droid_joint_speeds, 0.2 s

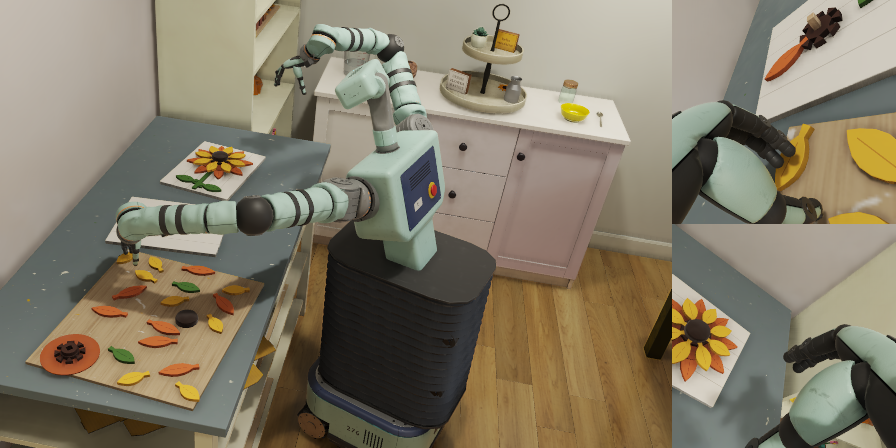R joints 146 68 -82 107 -118 107 -144, 516 -111 299, 0 0 -100, 100 0 0, 81, tips 13 -10 103, 18 89 104, 3 90 105. L joints 104 104 -106 69 -48 64 97, 543 574 44, 1 -1 -100, -86 51 -1, 39, tips 13 -13 105, 18 -65 105, 3 -65 105. Torso joints 102. Base. Camera -542 1630 1173, 36 -75 -56, -86 -49 10

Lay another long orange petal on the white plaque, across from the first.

[0.00, 0.00, 0.00, 0.00, 0.00, 0.00, 0.00, 0.00, 0.000, 0.000, 0.000, 0.000, 0.000, 0.000, 0.000, 0.000, 0.000, -0.20, 0.32, -0.01, -0.10, 0.20, 0.12, -0.32, 0.51, 0.000, 0.000, 0.000, 0.000, 0.000, 0.000, 0.000, 0.000, 0.000, 0.000, 0.000, 0.000, 0.00]
